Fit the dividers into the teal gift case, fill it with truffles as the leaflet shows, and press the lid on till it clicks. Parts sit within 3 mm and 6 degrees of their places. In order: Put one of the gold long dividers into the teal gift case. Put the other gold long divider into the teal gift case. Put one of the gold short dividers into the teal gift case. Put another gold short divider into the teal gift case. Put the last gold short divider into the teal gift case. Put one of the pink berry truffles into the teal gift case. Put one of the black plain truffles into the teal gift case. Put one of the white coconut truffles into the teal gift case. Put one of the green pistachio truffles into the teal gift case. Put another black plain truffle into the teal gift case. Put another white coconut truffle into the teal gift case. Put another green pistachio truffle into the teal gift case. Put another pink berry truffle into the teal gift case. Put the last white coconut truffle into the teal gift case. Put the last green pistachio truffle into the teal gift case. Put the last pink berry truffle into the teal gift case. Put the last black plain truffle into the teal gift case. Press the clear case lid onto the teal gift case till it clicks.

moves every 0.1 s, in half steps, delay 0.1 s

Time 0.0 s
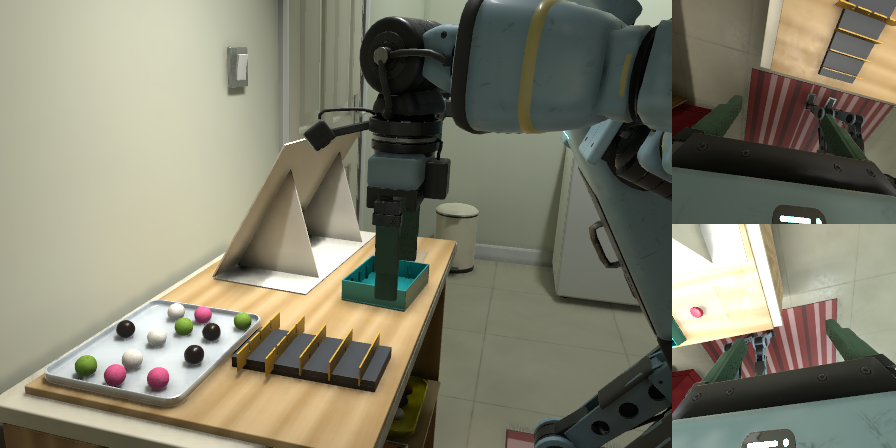C516 R555557605499600500527500596110e625515635 L515557396500600500527500596110e579508354

hold
L499500502
L492502504502500504500
L479504513509498508500e493526496
L467504521514498515500e485548494
L453506531517498518500e477564494
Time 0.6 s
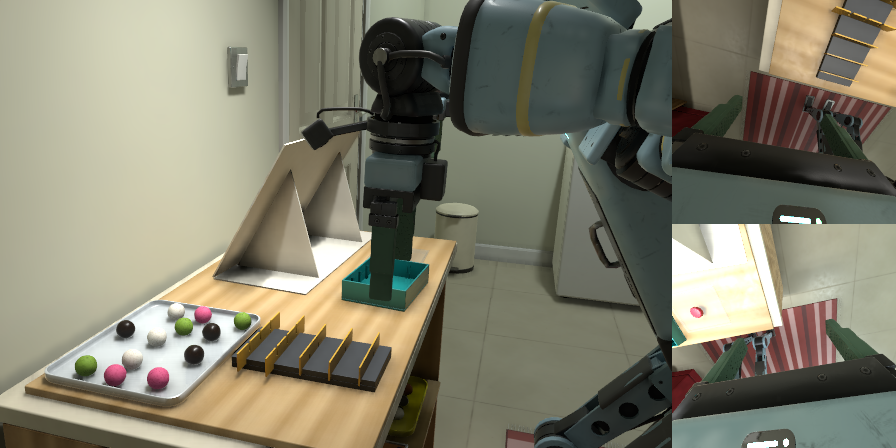C516 R555557605499600500527501596110e625515635 L513557397497600503526498597110e578511353

L442502543520496521500e469568499
L436496556523498523500
Re501500498 L432486565525500524500e452568514
L432480572524500526500e447562522
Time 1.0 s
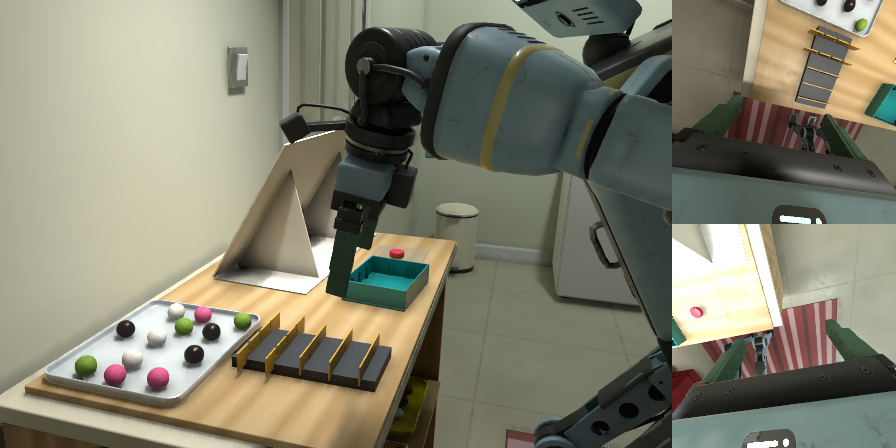C516 R555557605499600500527500596110e625515635 L501557406482597517526488596110e571526354

L438472574520502523500e446550526
L447472571518502520500e450540527
L457472560515502517500e459530525
L470478548511502512500e465522523
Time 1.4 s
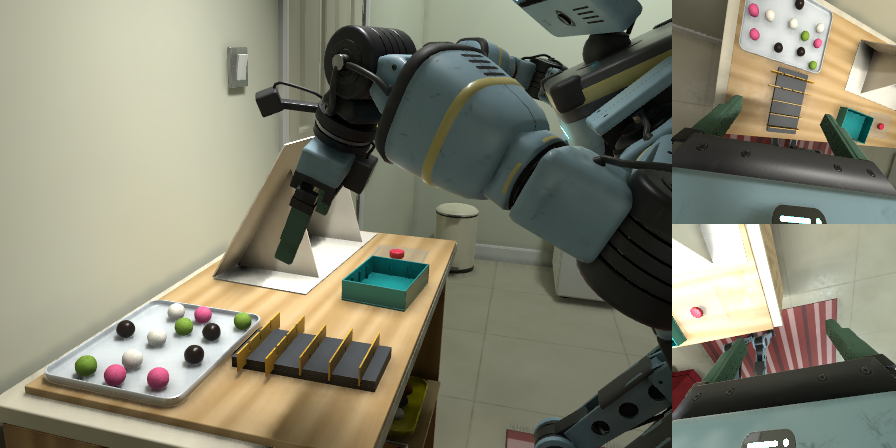C516 R555557605499600500527500596110e625515635 L488552422466588533529477593110e559537359

L484484528507502507500e482508512
L492494512
L498498503
hold
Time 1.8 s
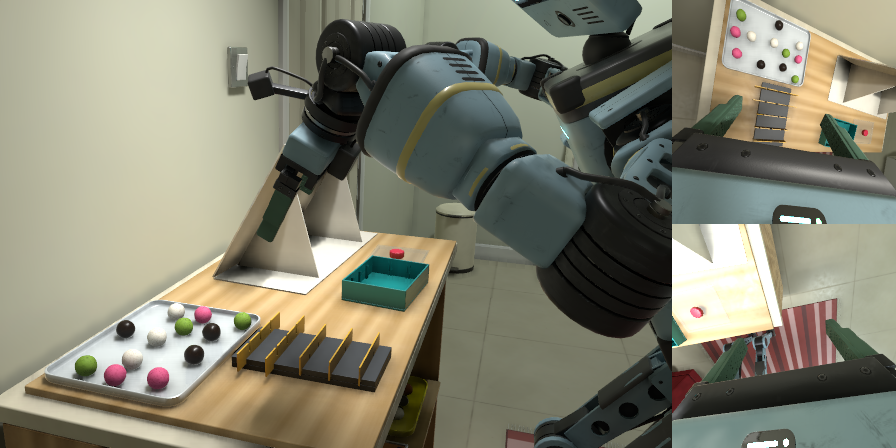C516 R555557605499600500527500596110e625515635 L483548429461584538532474591110e554540363

hold
R507500512 L493502514502494497500
R515500524 L485504533506488492500
R523500545 L472508559514476483500
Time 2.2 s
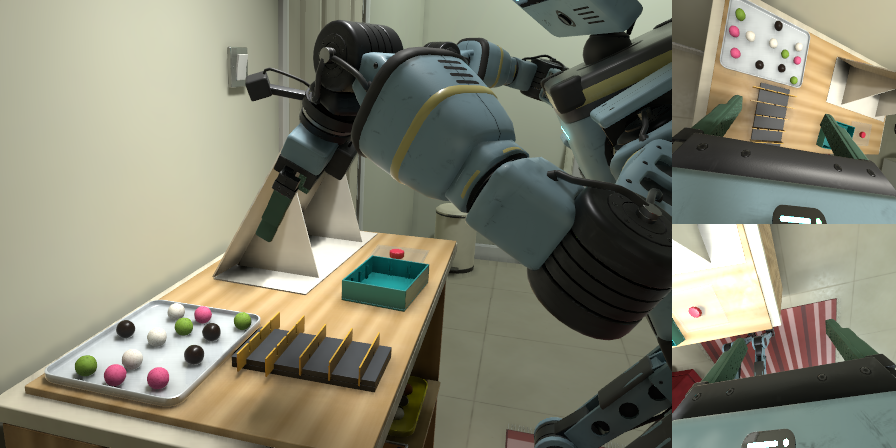C516 R556557607499600500527500596110e626515636 L482549431462584538529472591110e553541364

R532500563501500498500 L459510579520466475460
R537500571 L453512591521460469460
R537502566 L452510596521456469460
R529500551 L452510596523456470460
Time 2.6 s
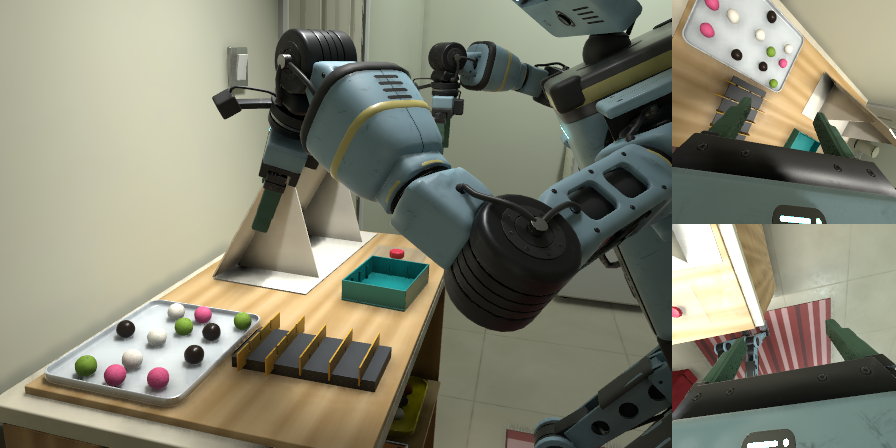C516 R563557620500600500527500596110e635520637 L473551448469586541498456590080e538547378

R518500531 L452512596524456468460
R507500514 L452514596524456468460
R501500506 L451512597523456470472
L449510596523456470500
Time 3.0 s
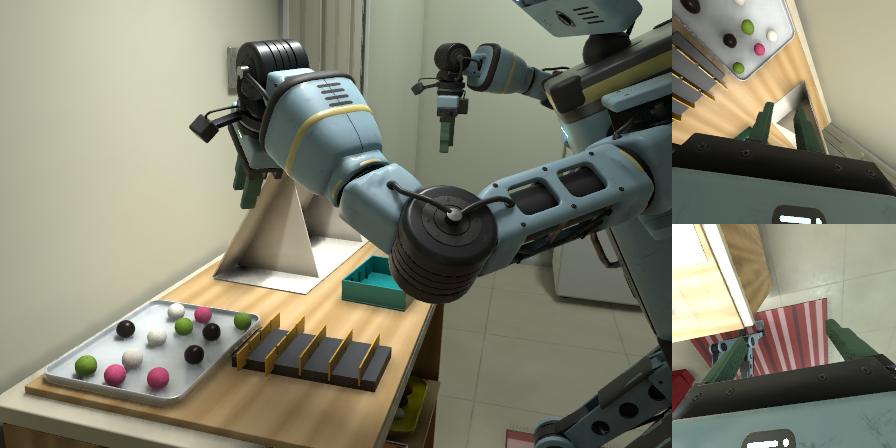C516 R566557626500600500527500596110e640522637 L463553469475585547458447574023e526549398

L451510595523456470500
L451510595523456470500
L449510596525456471500e481482586
L450510592523458472500
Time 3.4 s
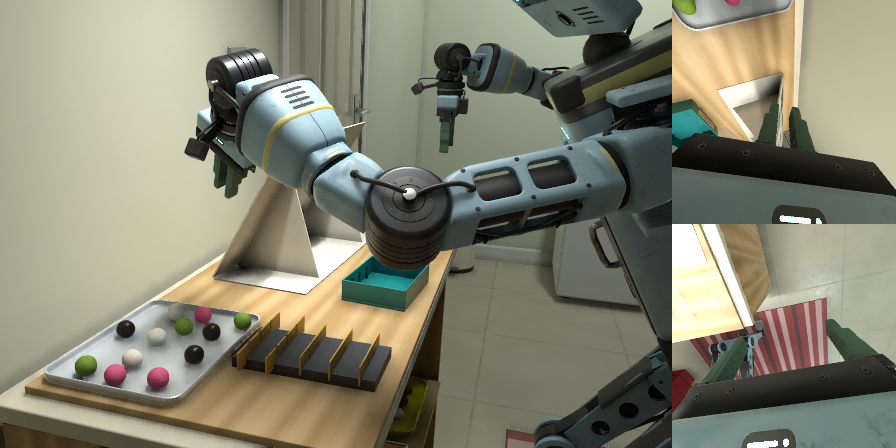C516 R566557626500600500527500596110e640522637 L452555491479582554425451545016e519548419

L453508584520462475500
L465506563513476485500
L476504539507488493500
R501500498 L486502517
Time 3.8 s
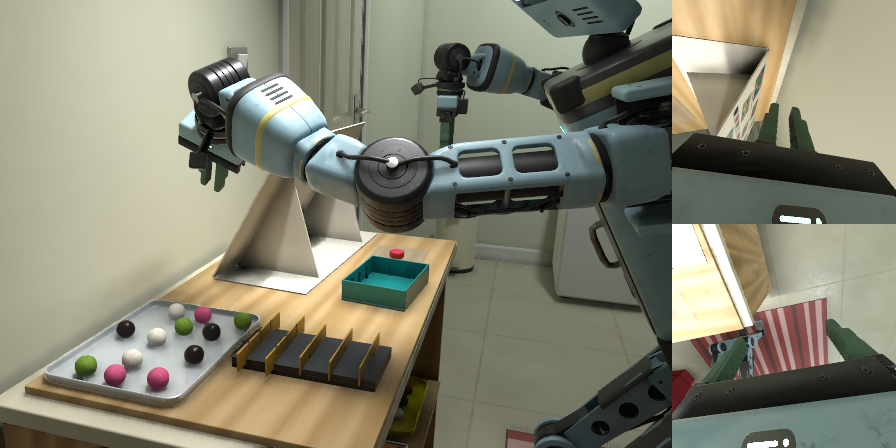C516 R566557626500600500527500596110e640522637 L444557507480578559410461521016e517542437

hold
hold
L498502499
hold
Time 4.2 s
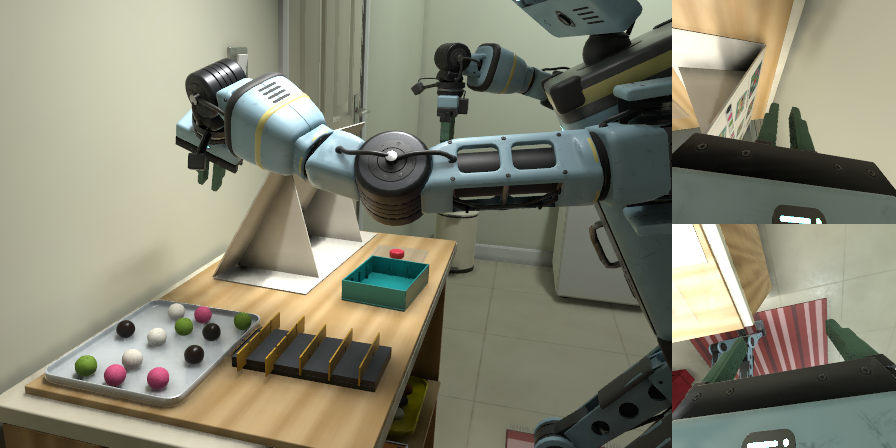C516 R566557626500600500527500596110e640522637 L443557508480578559410461520016e517541440

hold
hold
L508504488498500499500
L516512472494500498500
L526522450488500497500
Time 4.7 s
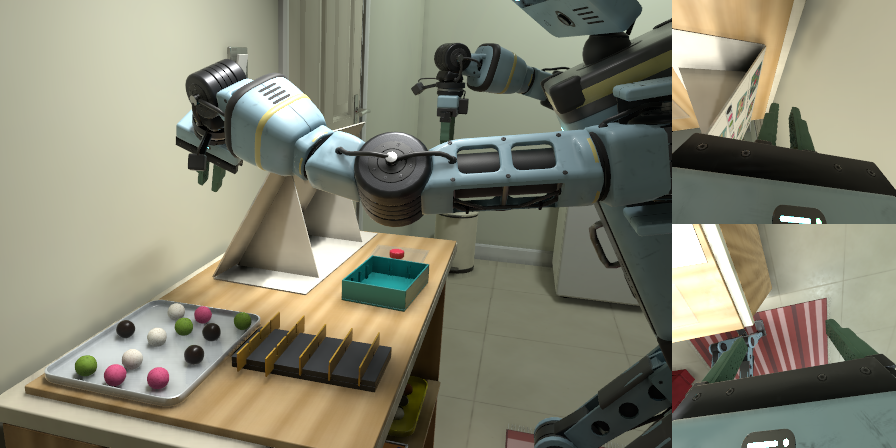C516 R566557626500600500527500596110e640522637 L443558508480578559410462520016e517542439

L539530435483498493500
L548536422480498491500
L550536415478500490500
L552538412475500490500
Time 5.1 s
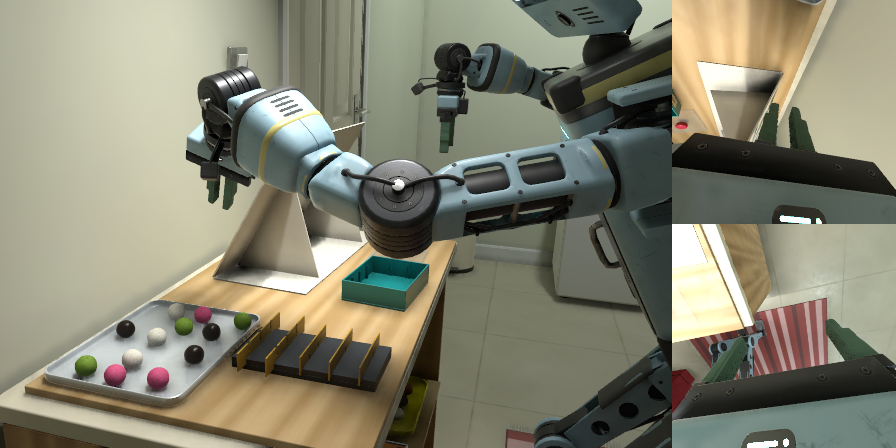C516 R566557626500600500527500596110e640522637 L451564494482585549408467523016e518549427

L554538413475498490500e515516431
L555538412476498489500
L553538410475500488500
L552536412475500488500
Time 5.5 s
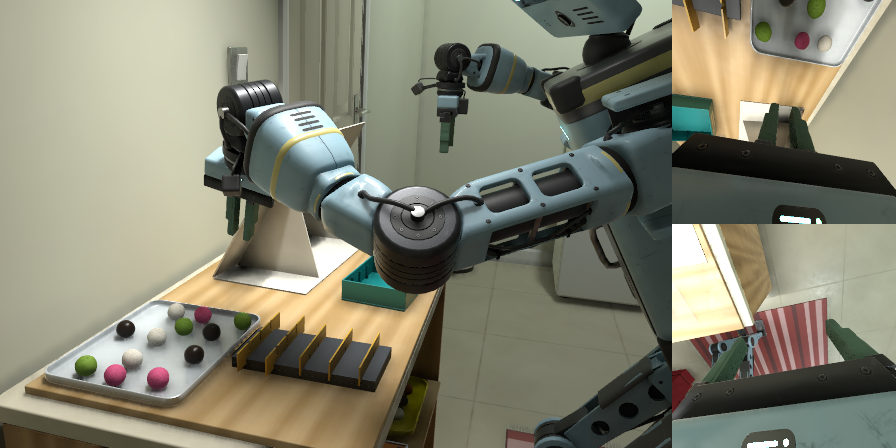C516 R566557626500600500527500596110e640522637 L462572475487594532406478527016e522553412

L552536412475498490500e525494430
L552536412475498490500e525476423
L551536414476500489500e528476430
L545544422478500490500e528492444
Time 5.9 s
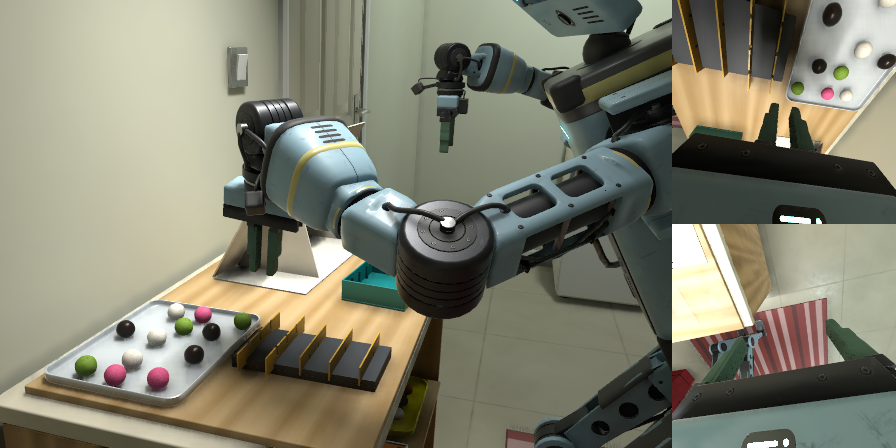C516 R566557626500600500527500596110e640522637 L473580456494599514405490529016e527553397

L538548436481498492500
L525546459487498494500
L508532484
L502520497
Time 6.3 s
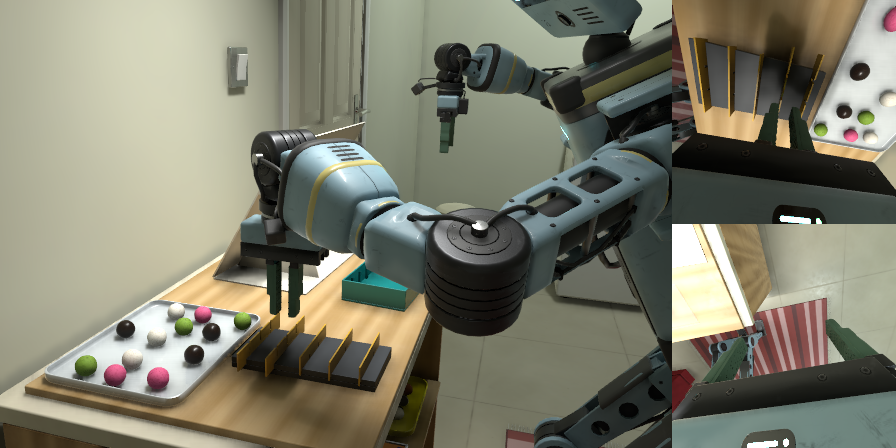C516 R566557626500600500527500596110e640522637 L481589442499600501404499528016e533553387

hold
hold
hold
hold
L499512497
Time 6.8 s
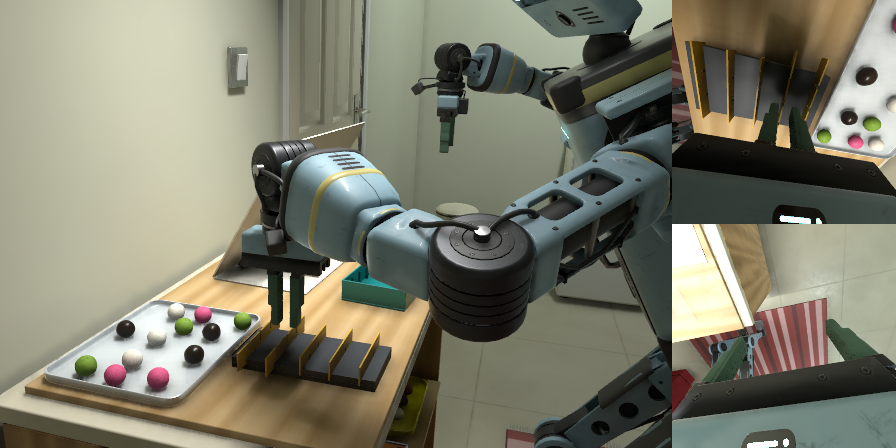C516 R566557626500600500527500596110e640522637 L482592442500600500404500529016e533553387

L502526494
L502532494
L501528498
L500518500
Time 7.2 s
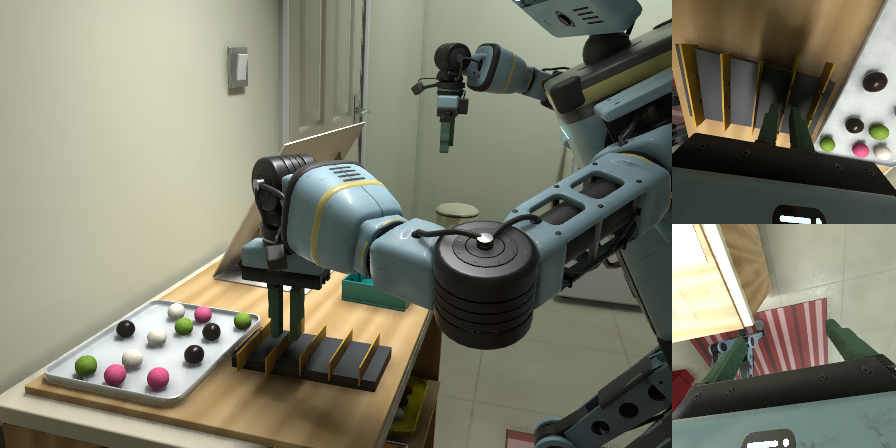C516 R566557626500600500527500596110e640522637 L482597441500600500404500529016e535555386

hold
L500500500
L500500500500500500484
hold
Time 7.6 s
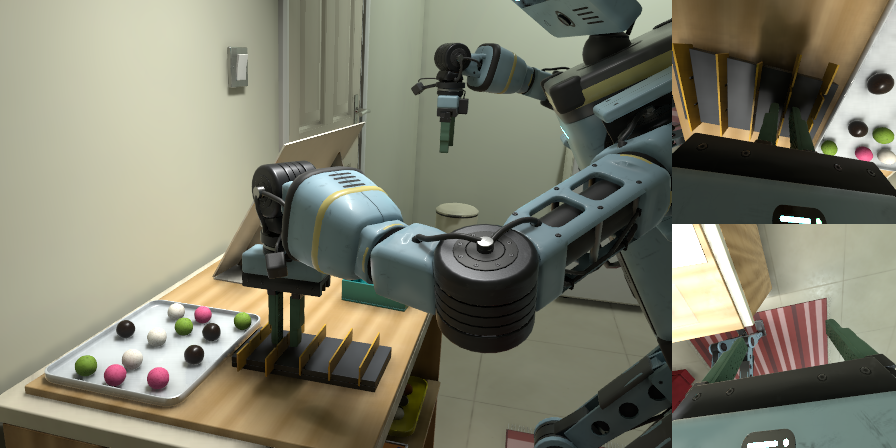C516 R566557626500600500527500596110e640522637 L482599441500600500404500529016e535556386

hold
hold
L500498500
L500486500
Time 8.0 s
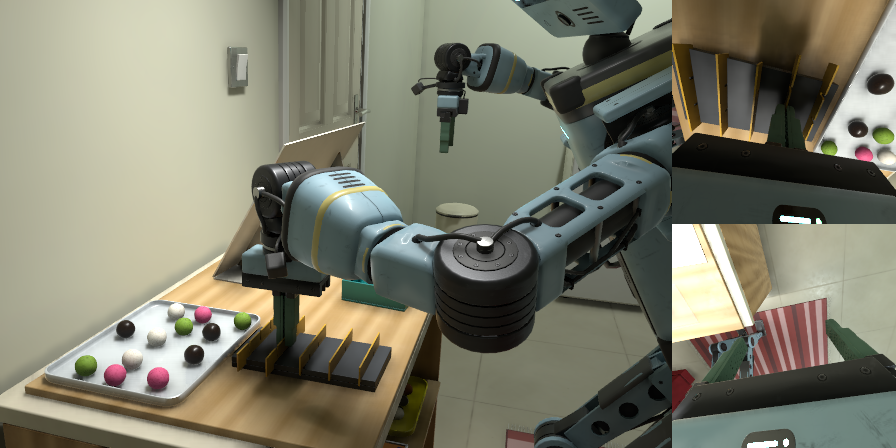C516 R566557626500600500527500596110e640522637 L482599441500600500404500529001e535556386

L502468501
L504444505498502499500
L508430513e485464504
L521440533500502500500e482456505
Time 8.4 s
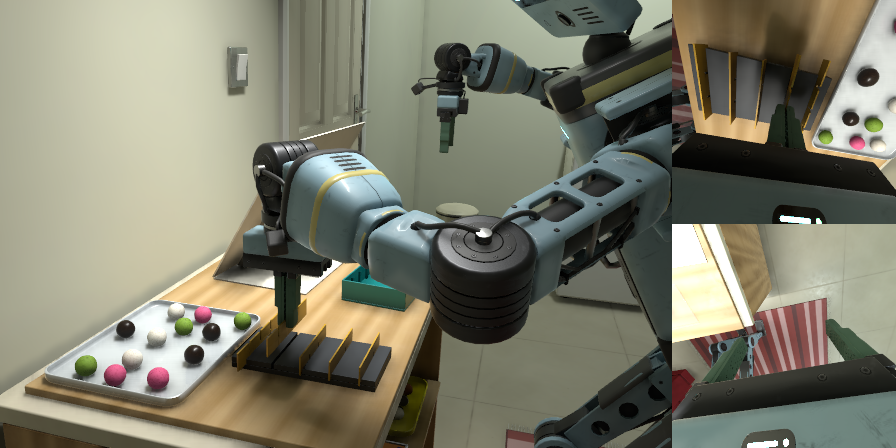C516 R566557626500600500527500596110e640522637 L483590442500600500404500529001e534554387

L536462553499504502500e482464512
L550484572497504501500e479472520
L558494582498504499500e476482532
L560500586498504499500e474494543
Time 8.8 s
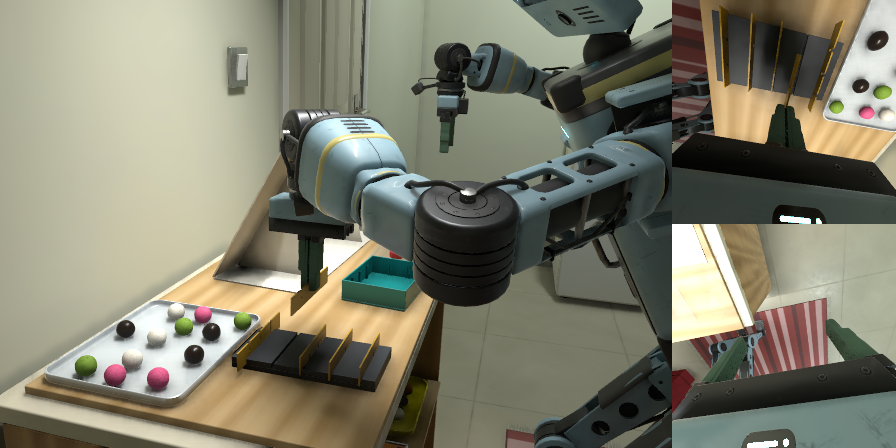C516 R566557626500600500527500596110e640522637 L491583454499600498405500532001e530546389

L560500586499504502500e473488547
L559500584499504502500e473490554
L561498585498504499500e473496561
L561500585498504499500e472486566
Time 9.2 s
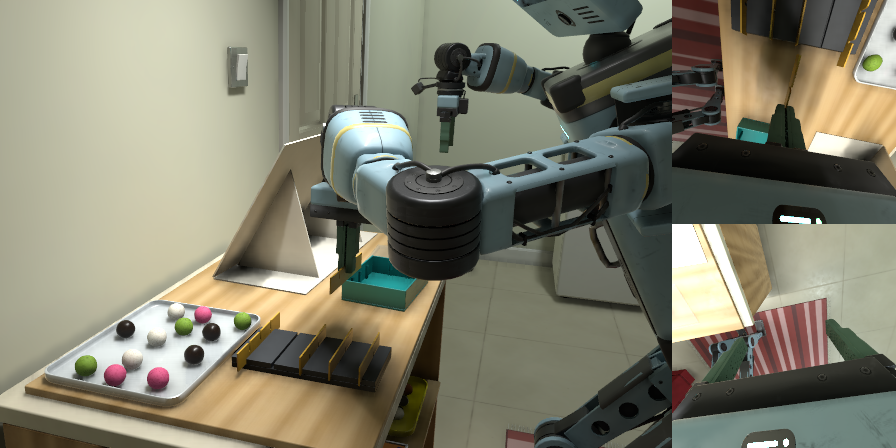C516 R566557626500600500527500596110e640522637 L505583473498600497406500534001e524543400

L558500585500504500500e475484573
L560500586500504500500e480494580
L559502584498504499500e483490583
L555506576497504501500e486480578
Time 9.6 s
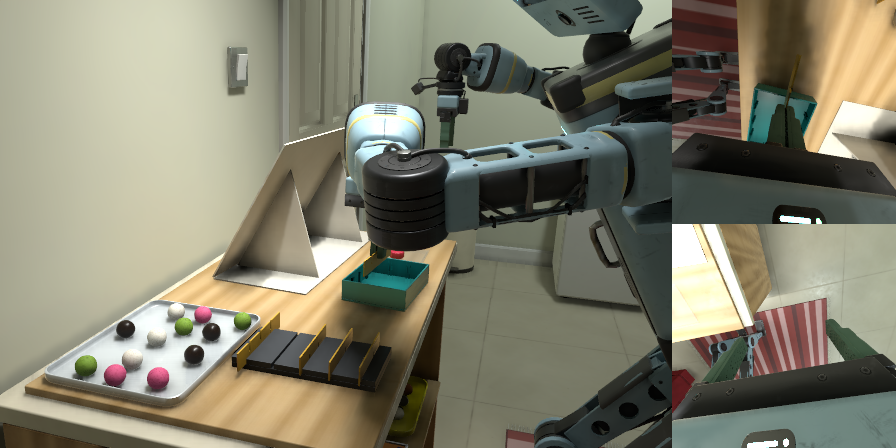C516 R566557626500600500527500596110e640522637 L518583492498600496407500537001e518541416

L546512565499504502500e492488569
L530520542
L512524518
L504518505
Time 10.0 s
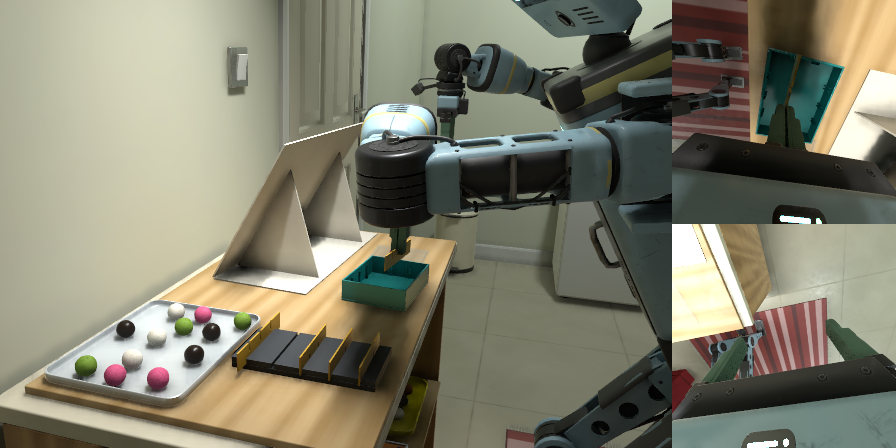C516 R566557626500600500527500596110e640522637 L526586504497600494408500539001e516539431

hold
hold
hold
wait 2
L498504499
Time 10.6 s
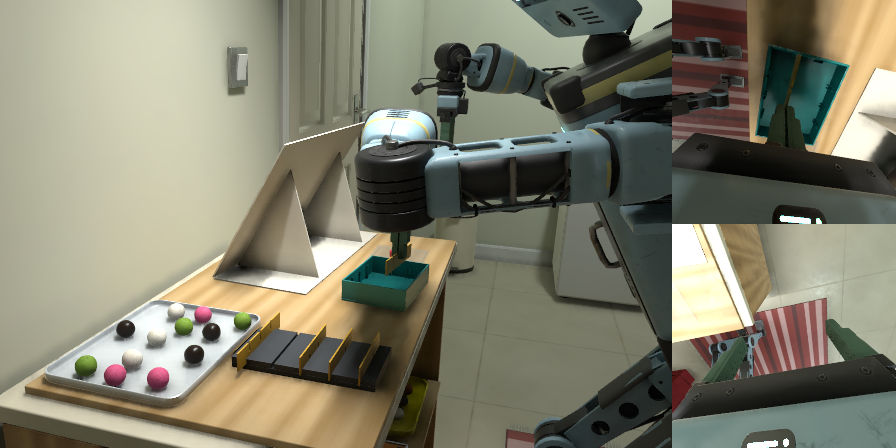C516 R566557626500600500527500596110e640522637 L526588504498600495408500539001e517541431

L497508501
L496510499
L497510501
L498510499
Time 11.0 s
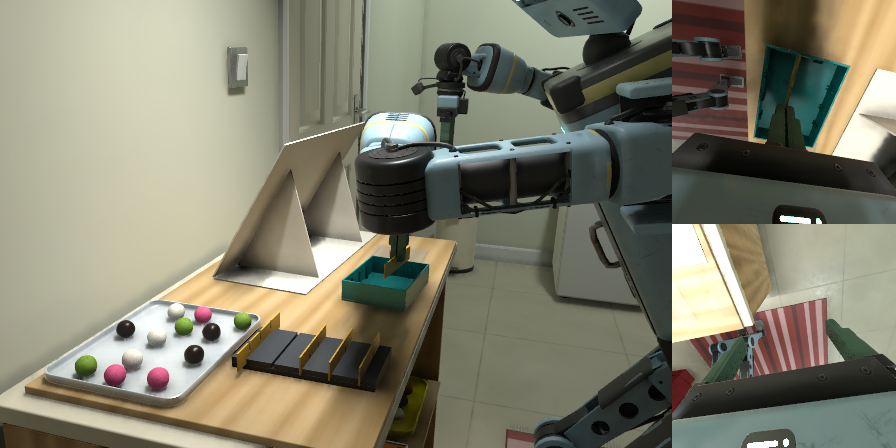C516 R566557626500600500527500596110e640522637 L526590504498600495408500539001e517542431

L500508500
L502506501
L502506504
L502506504503500499500
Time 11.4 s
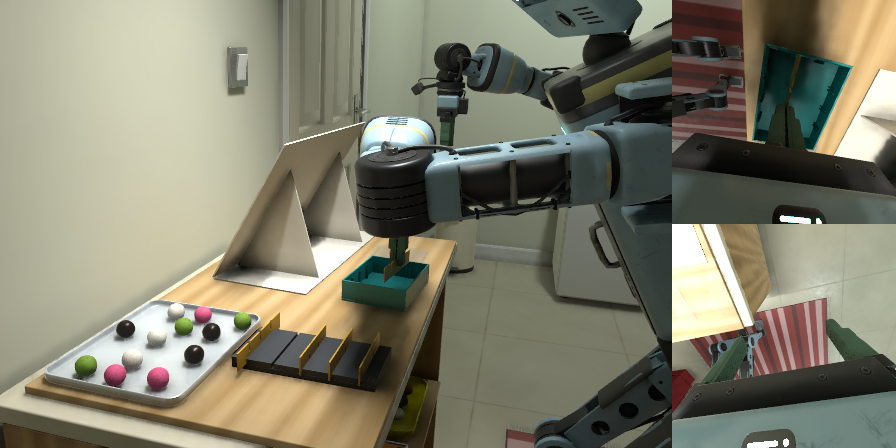C516 R566557626500600500527500596110e640522637 L526591504498600495408500539001e517543431

L501506503504500498500
L500508500505500496500
L500508500507500497500
L500508500506502499500
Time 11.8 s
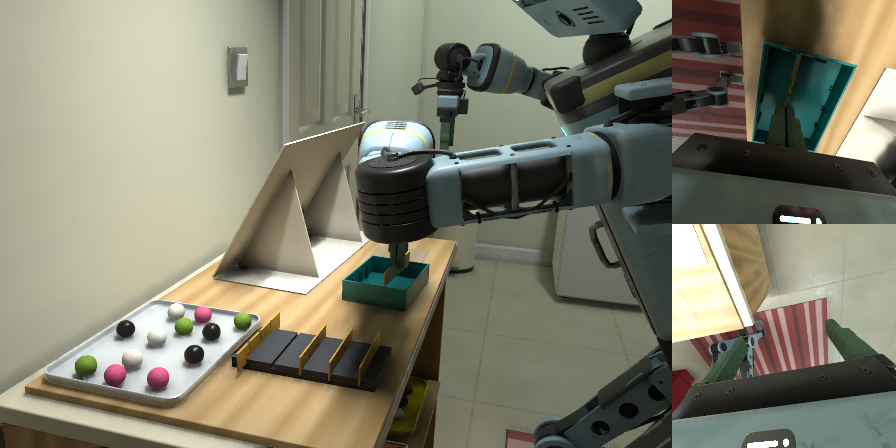C516 R566557626500600500527500596110e640522637 L526593504499600498408500539001e517544430

L499510497
L499512497501500498500
L500512500
L500512500
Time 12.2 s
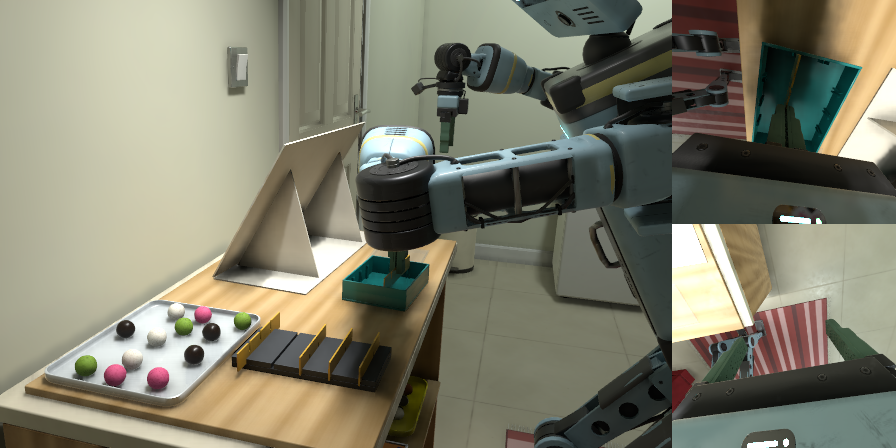C516 R566557626500600500527500596110e640522637 L526595504500600500408500540001e518546428

L500512500
L500510500
L500510500
L500512500
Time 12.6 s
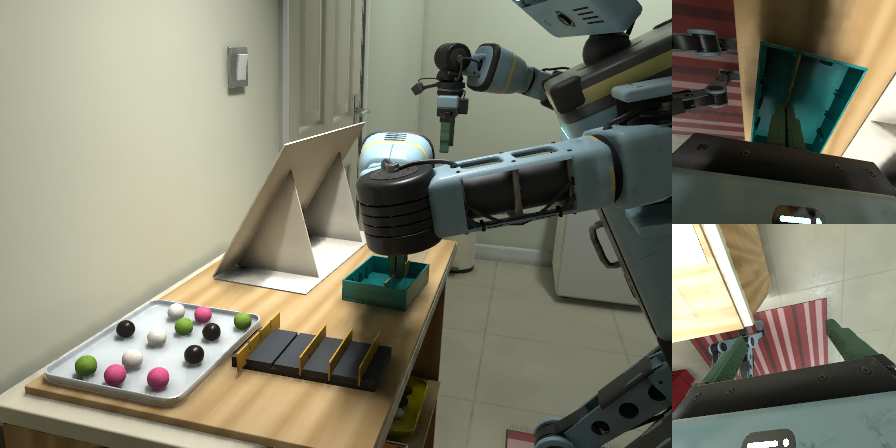C516 R566557626500600500527500596110e640522637 L526597504500600500408500540001e518547428

L500512500
L500512500
L500512500
L500510500
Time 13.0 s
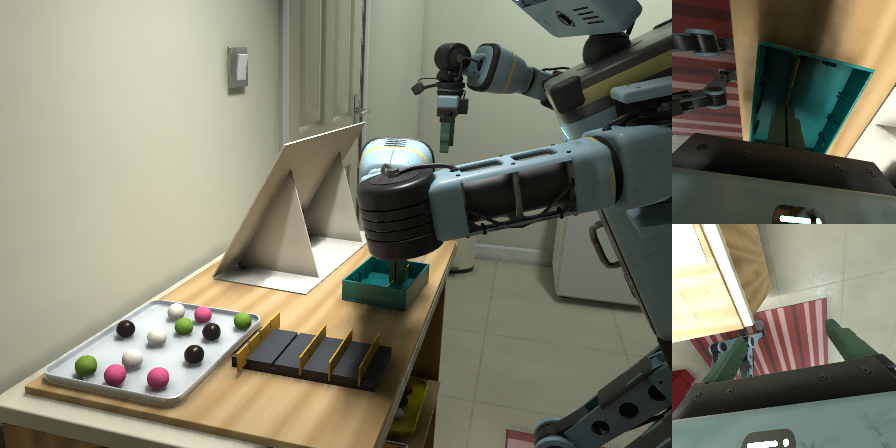C516 R566557626500600500527500596110e640522637 L526600504500600500408500540001e518549428

L500500500
hold
hold
hold
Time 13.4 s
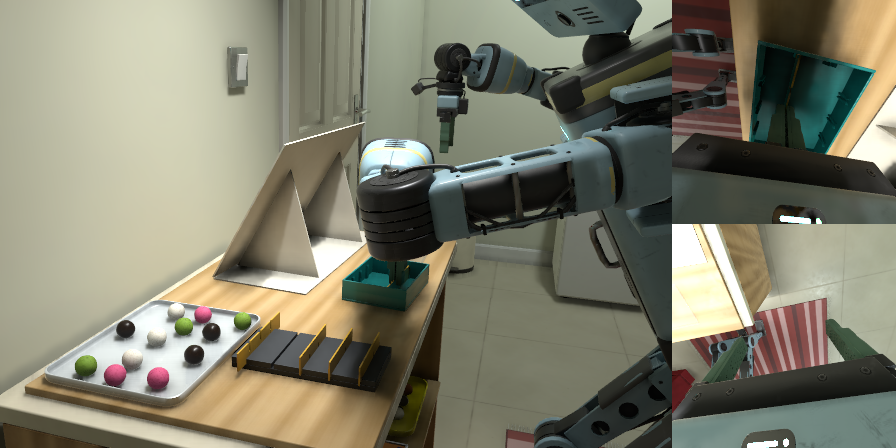C516 R566557626500600500527500596110e640522637 L526600504500600500408500540001e518549428

hold
hold
L500500500500500500515
hold
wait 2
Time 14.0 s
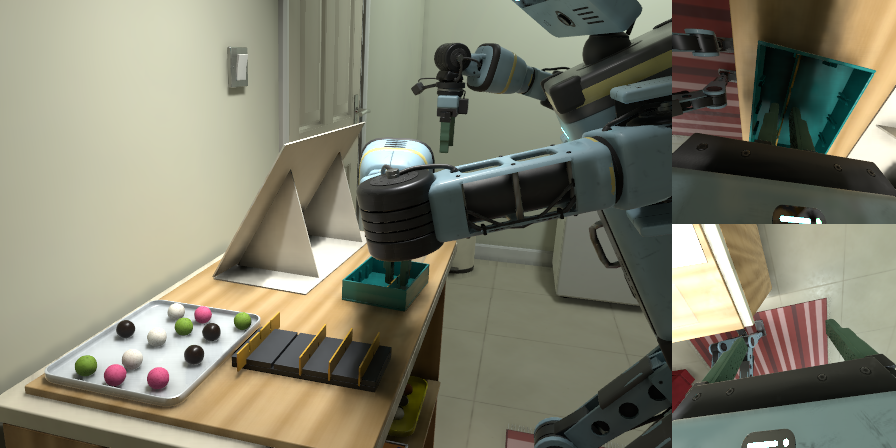C516 R566557626500600500527500596110e640522637 L526600504500600500408500540016e518549428

L500498500
L500486500
L498468499
L495448497
L489434488500498500500
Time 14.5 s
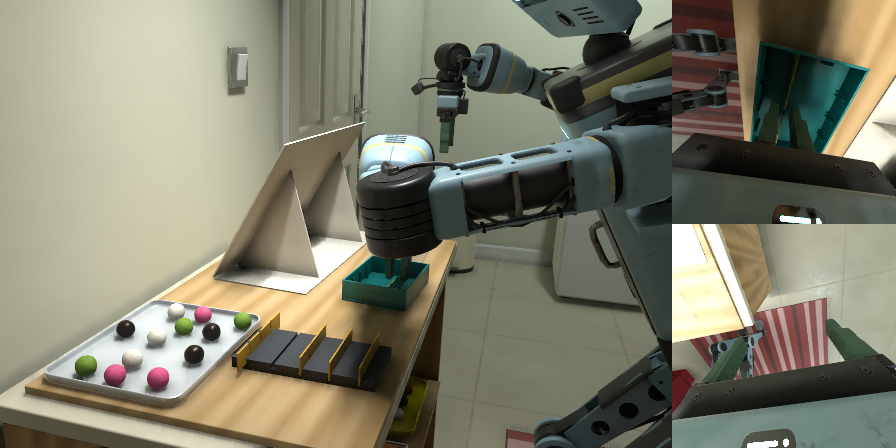C516 R566557626500600500527500596110e640522637 L526597504500600500408500540016e518547428

L471448468500496500500
L452470446500496500500
L437490429500496500500e508482431
L430498421500496500500
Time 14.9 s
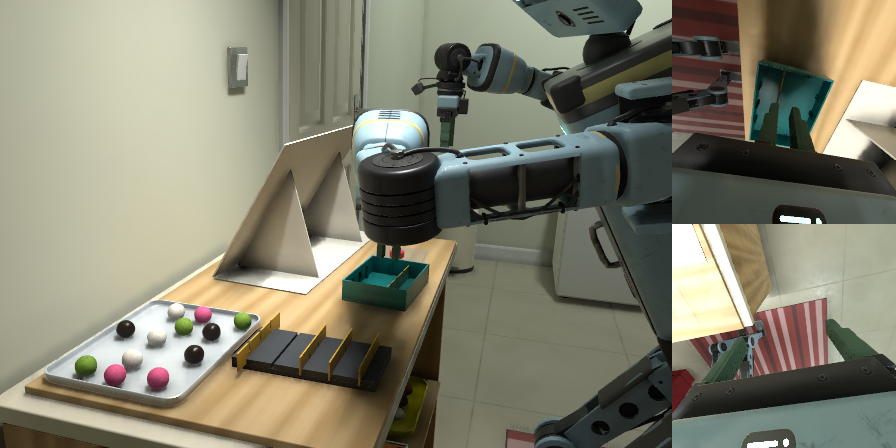C516 R566557626500600500527500596110e640522637 L520586497500600500407500538016e518542421

L428500420500496500500
L428500420500496500500
L428502420498496499500
L428502417497496501500
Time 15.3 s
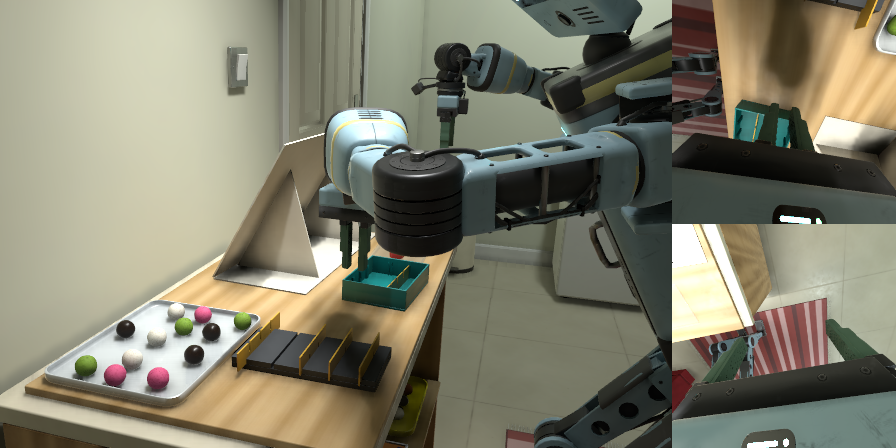C516 R566557626500600500527500596110e640522637 L504585480500600501406500535016e521540405

L429500419499496502500
L428500420499496502500e518488459
L428500420500496500500e515488467
L428502420500496500500e512492475
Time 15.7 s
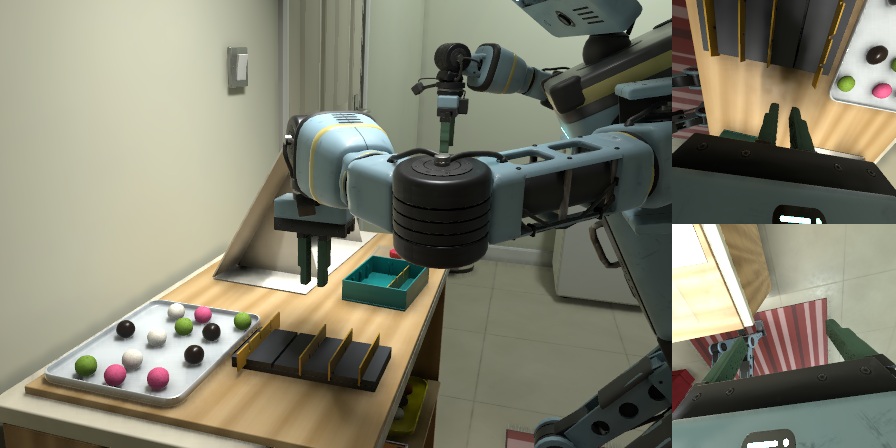C516 R566557626500600500527500596110e640522637 L488586462500600500405500532016e525539395

L436512428499496502500
L447522440499496502500
L465530459
L483532482
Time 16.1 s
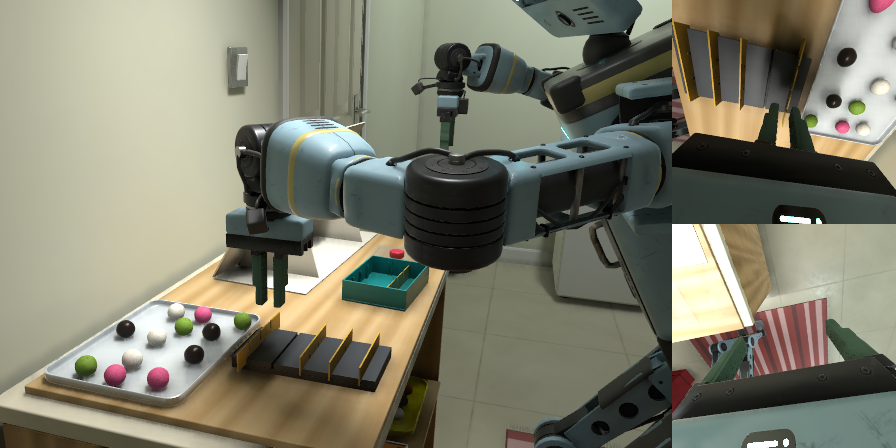C516 R566557626500600500527500596110e640522637 L474588446500600500404500529016e527538391

L496522495
hold
hold
hold
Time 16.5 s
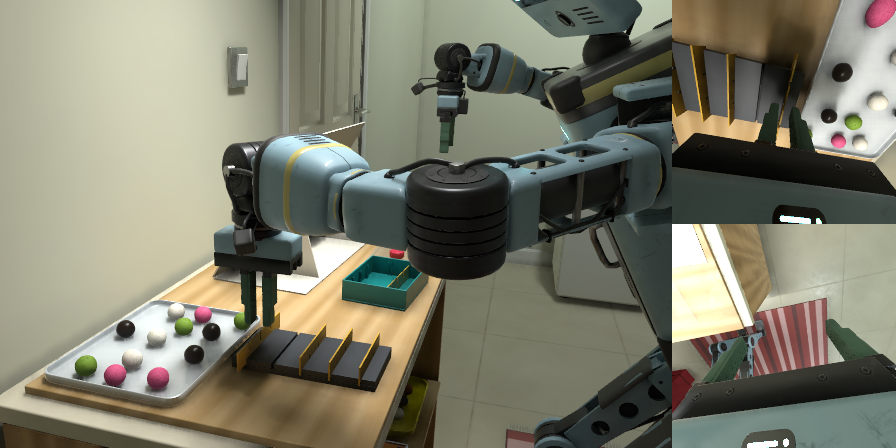C516 R566557626500600500527500596110e640522637 L472593444500600500404500529016e528540391

hold
L499512502
L501524503
L502530501
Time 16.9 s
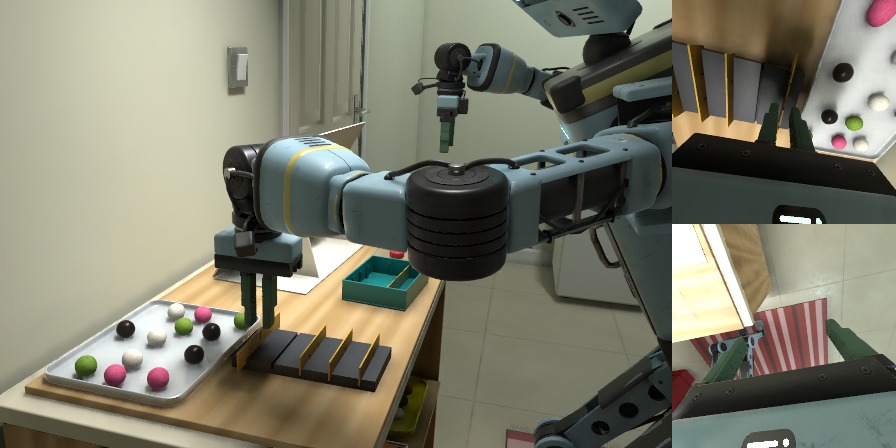C516 R566557626500600500527500596110e640522637 L472594444500600500404500529016e528540391

L500526500500498500500
L500518500
hold
hold
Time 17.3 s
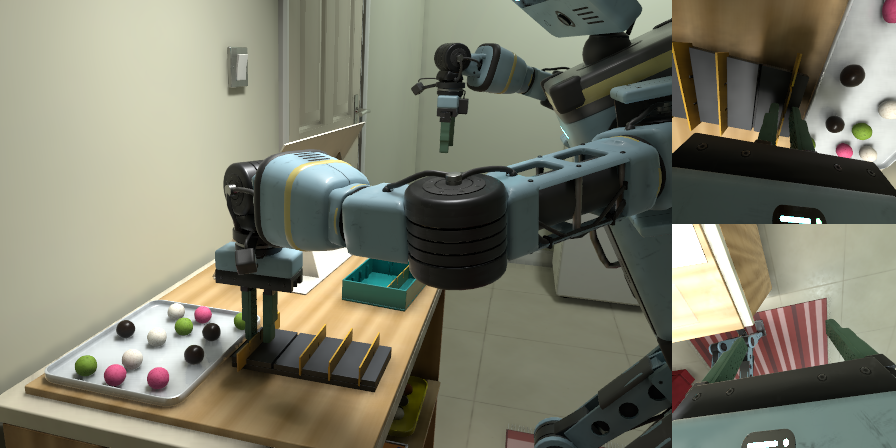C516 R566557626500600500527500596110e640522637 L472599444500600500404500528016e528543391

L500500500500500500484
hold
hold
hold
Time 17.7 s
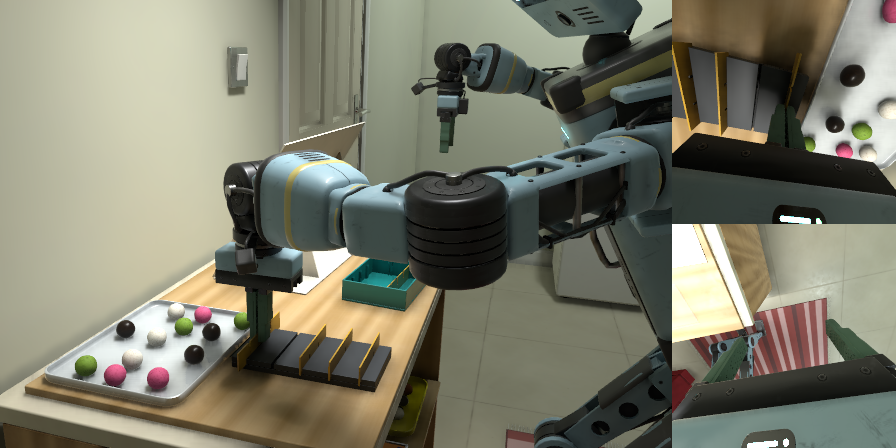C516 R566557626500600500527500596110e640522637 L472599444500600500404500528001e528543391

L500498500
L500484500
L500466500
L504444505500502500500e497472498
